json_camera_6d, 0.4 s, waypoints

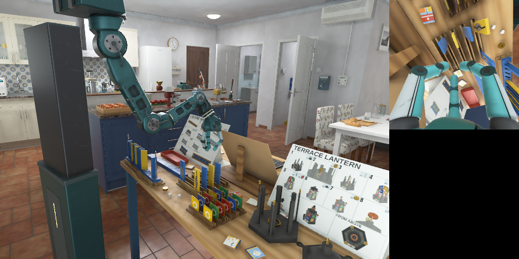R 78 90 1161, -3 97 25, -95 -10 29, 26, tips 0 -21 153, 18 11 152, -19 11 153. Base. Camera 589, 2 -97 -25
{"arm": {"position": [0.078, 0.090, 1.161], "rotation": [-0.310, 0.228, -0.923, -0.950, -0.101, 0.294], "gripper": 0.026, "thumb": [0.000, -0.021, 0.153], "index": [0.018, 0.011, 0.152], "middle": [-0.019, 0.011, 0.153]}, "base": [0.000, 0.000, 0.000]}

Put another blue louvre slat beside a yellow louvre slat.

{"arm": {"position": [0.123, 0.122, 1.153], "rotation": [-0.408, 0.223, -0.885, -0.913, -0.119, 0.391], "gripper": 0.026, "thumb": [0.000, -0.020, 0.153], "index": [0.018, 0.010, 0.153], "middle": [-0.018, 0.010, 0.153]}, "base": [0.000, 0.000, 0.000]}
